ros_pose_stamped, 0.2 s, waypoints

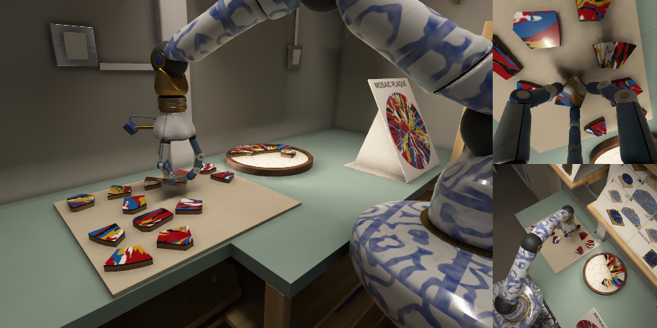R 590 225 53, 1 0 -100, 53 -85 0, 43, tips 0 -29 146, 25 15 146, -26 15 146. Base. Camera 28 541 294, 68 -66 -32, -69 -72 1
pose: {position: {x: 0.5898, y: 0.2250, z: 0.0532}, orientation: {x: -0.960, y: -0.278, z: -0.003, w: 0.001}}
gripper: {position: 0.0428}
thumb: {thumb_x: 0.0000, thumb_y: -0.0290, thumb_z: 0.1463}
index: {index_x: 0.0255, index_y: 0.0145, index_z: 0.1462}
middle: {middle_x: -0.0259, middle_y: 0.0149, middle_z: 0.1465}
base: {forward: 0.0000, left: 0.0000, turn_left: 0.000}

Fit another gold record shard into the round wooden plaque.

pose: {position: {x: 0.5899, y: 0.1767, z: 0.0619}, orientation: {x: -0.918, y: -0.397, z: 0.001, w: 0.003}}
gripper: {position: 0.0278}
thumb: {thumb_x: 0.0000, thumb_y: -0.0238, thumb_z: 0.1447}
index: {index_x: 0.0192, index_y: 0.0111, index_z: 0.1437}
middle: {middle_x: -0.0185, middle_y: 0.0109, middle_z: 0.1445}
